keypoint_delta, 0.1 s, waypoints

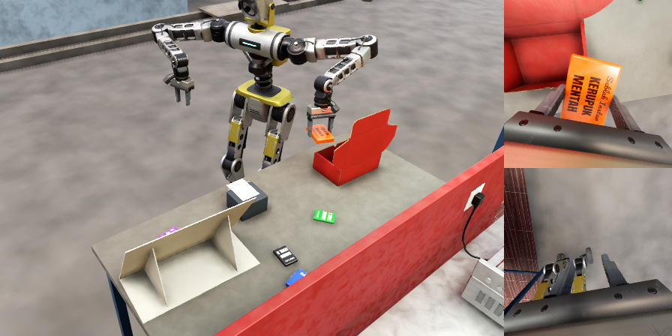R -304 978 1881, 0 100 0, -83 0 55, 50. L 316 932 1547, 3 99 -13, -96 -1 -28, 79. Base. Camera 1117, 2 59 81, 100 -3 0

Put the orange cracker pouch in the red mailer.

R501500500499500499499499499 L540509497510501495496500509 B500500500
